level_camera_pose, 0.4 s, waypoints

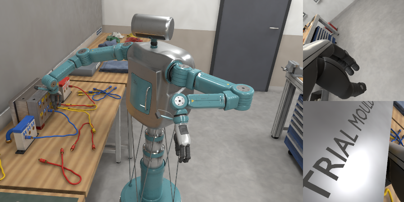R -594 837 1524, -8 99 -14, 16 15 97, 10, tips 12 33 124, 22 58 126, 3 58 126. L 145 683 857, -1 100 0, -29 0 96, 28, tips 15 -25 124, 21 -68 125, 4 -68 125. Base. Camera 919, 2 45 89, 100 -4 0
R351709631492599486516515597010t500500500i500500500m500500500 L536671464499600500471500596028t500500500i500500500m500500500 B500500500

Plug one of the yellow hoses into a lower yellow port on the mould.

R350709631491599485516516597028t503493501i499511499m501510500 Li500501500
